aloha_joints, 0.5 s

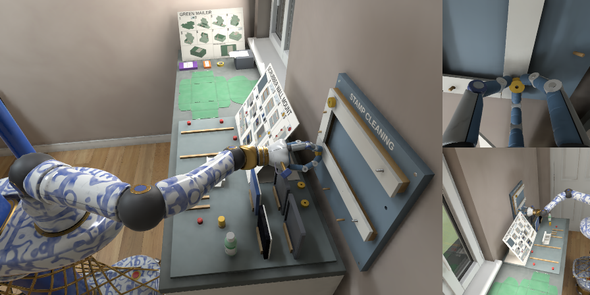R joints 34 82 70 90 -6 -56 135, 821 64 225, 100 -1 0, 0 37 -93, 19, tips 0 -16 146, 16 7 146, -16 9 146. Torso joints 597. Base. Camera 514 -516 801, 3 74 -67, 100 -8 -4
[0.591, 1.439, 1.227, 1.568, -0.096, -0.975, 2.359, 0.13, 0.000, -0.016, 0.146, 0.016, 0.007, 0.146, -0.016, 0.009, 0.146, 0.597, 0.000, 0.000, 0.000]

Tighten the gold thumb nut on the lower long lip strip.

[0.637, 1.608, 1.402, 1.573, -0.164, -0.955, 2.652, 0.03, 0.000, 0.004, 0.134, -0.015, -0.003, 0.126, 0.010, -0.007, 0.127, 0.597, 0.000, 0.000, 0.000]
